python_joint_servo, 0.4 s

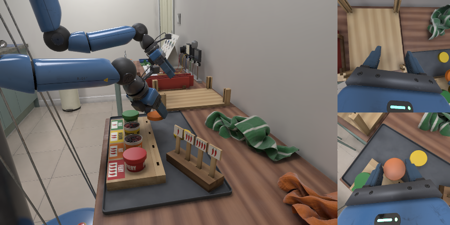R joints -21 -10 94 20 -49 148, 452 -11 89, 46 45 -77, 70 -71 0, 61. L joints 12 1 97 18 -65 150, 568 254 160, 60 -16 -79, -26 -97 0, 67. Torso joints 845. Base. Camera 345 -754 400, 19 90 -39, 98 -21 -1
right.servo_j([-0.367, -0.167, 1.649, 0.346, -0.858, 2.590])
right.gripper.move(0.061)
left.servo_j([0.208, 0.017, 1.699, 0.317, -1.126, 2.624])
left.gripper.move(0.067)
torso.move(0.845)
base.move(0.000, 0.000, 0.000)

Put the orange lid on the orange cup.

right.servo_j([-0.136, -0.385, 1.882, 0.456, -0.941, 2.393])
right.gripper.move(0.058)
left.servo_j([0.208, 0.018, 1.697, 0.317, -1.126, 2.624])
